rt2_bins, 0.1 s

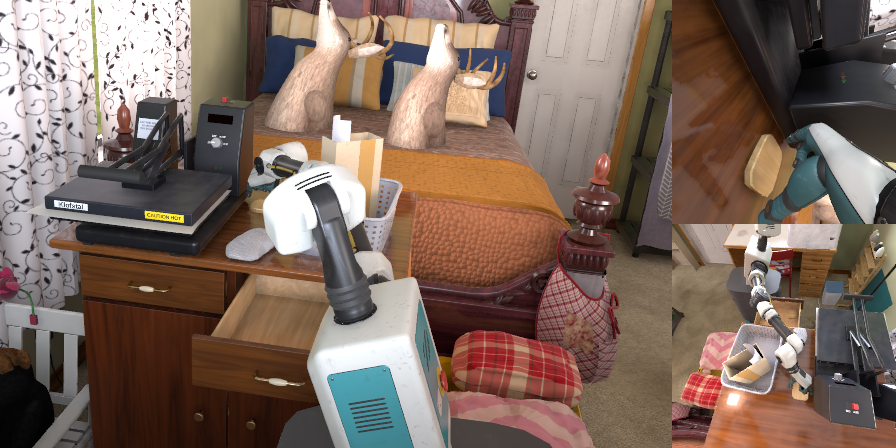R 469 -875 180, -9 -62 -78, 99 -14 0, 72, tips 15 -12 123, 16 105 124, 6 44 74, -10 40 67, -22 39 60. Camera 33 913 829, 12 -92 -36, -99 -16 7

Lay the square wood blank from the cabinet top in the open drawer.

0 128 128 127 128 128 128 64 128 128 128 128 128 128 128 128 128 128 128 128 128 128 128
